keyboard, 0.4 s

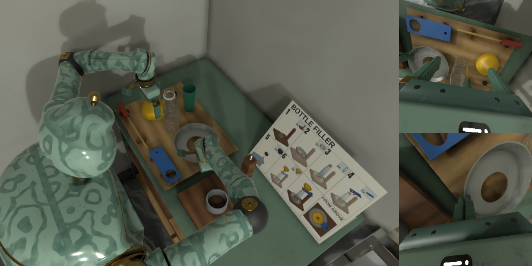R 30 989 594, -9 94 33, -25 -35 90, 3. L -166 836 744, 0 100 0, -54 0 84, 110. Base. Camera 1845, 2 80 59, 100 -2 0

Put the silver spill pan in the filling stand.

R> r53 s67 e1 x3
